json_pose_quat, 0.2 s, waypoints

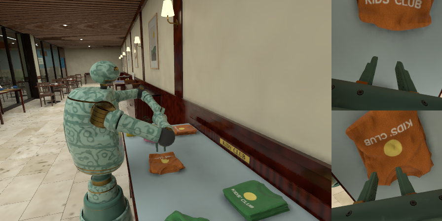R 386 -30 122, 0 0 -100, 98 -18 1, 38. L 428 161 120, 1 1 -100, -98 18 -1, 38. Base. Camera 125 -1171 659, 25 94 -23, 97 -26 -3
{"right": {"position": [0.386, -0.030, 0.122], "rotation": [0.002, 0.769, 0.639, 0.001], "gripper": 0.038}, "left": {"position": [0.428, 0.161, 0.120], "rotation": [0.004, -0.641, 0.768, 0.000], "gripper": 0.038}, "base": [0.000, 0.000, 0.000]}

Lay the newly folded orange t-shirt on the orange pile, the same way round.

{"right": {"position": [0.363, -0.019, 0.117], "rotation": [0.003, 0.839, 0.544, 0.001]}, "left": {"position": [0.452, 0.155, 0.120], "rotation": [0.002, -0.546, 0.838, 0.001]}}
